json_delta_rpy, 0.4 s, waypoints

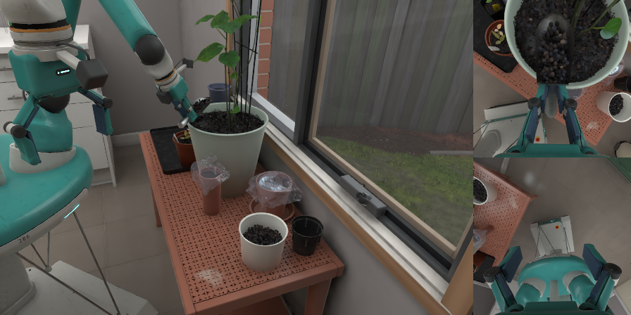R 484 -84 480, 0 0 -100, -18 -98 0, 96. L 348 426 312, 16 44 -89, 98 -19 8, 17. Camera 861 -362 702, -35 79 -50, 91 42 2

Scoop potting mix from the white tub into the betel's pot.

{"right": {"position": {"x": 0.2, "y": 0.0, "z": -0.1}}, "left": {"position": {"x": -5.4, "y": 46.6, "z": 15.7}, "rotation": {"roll": -1.0, "pitch": 0.4, "yaw": -0.8}, "grip": 0.00}}
